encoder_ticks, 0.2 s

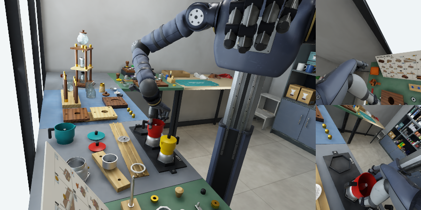R joints -7 61 -37 118 69 -96 -132, 172 -317 121, 0 0 -100, -99 11 0, 67, tips 14 6 125, 24 88 126, 6 88 125, -10 41 64, -21 39 58. L joints 88 16 -63 84 51 -97 55, 630 39 536, 0 0 -100, -100 0 0, 96, tips 15 12 123, 21 -106 124, 4 -106 125, -13 -107 122, -28 -104 102. Torso joints 900. Base. Camera 949 86 538, -83 -43 -35, -50 86 11
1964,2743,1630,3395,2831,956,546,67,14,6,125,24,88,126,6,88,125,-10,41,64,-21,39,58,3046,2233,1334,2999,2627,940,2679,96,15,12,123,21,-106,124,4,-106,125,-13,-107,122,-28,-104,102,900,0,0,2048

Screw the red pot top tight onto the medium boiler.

1838,2790,1757,3371,2957,1125,694,52,18,48,117,22,66,124,6,66,121,-10,41,61,-20,39,55,3044,2235,1334,3003,2627,940,2681,96,15,12,123,21,-106,124,4,-106,125,-13,-107,122,-28,-104,102,901,0,0,2048
